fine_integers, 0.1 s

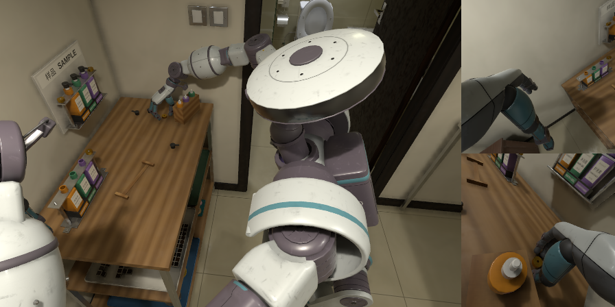R 744 -632 840, 0 0 -100, 82 58 0, 43, tips 21 26 153, 33 89 155, 9 90 154. L 607 307 1307, 0 0 -100, -100 0 0, 119, tips 21 14 152, 30 -130 154, 6 -130 154. Base. Camera 157 497 1761, 14 -70 -70, -98 -20 1
74368,-63193,84027,14407,27914,-2,4273,2081,2632,15298,3330,8925,15470,945,8964,15410,60707,30749,130683,-22226,22188,-68,11900,2150,1366,15190,2991,-12961,15360,582,-13012,15448,0,0,0

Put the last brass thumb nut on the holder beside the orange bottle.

74349,-63239,83820,14341,27970,-29,4255,2098,2638,15301,3363,8966,15418,947,8970,15406,60761,30699,130656,-22230,22190,-56,11900,2150,1366,15190,2991,-12961,15360,582,-13012,15448,-4,-7,-5
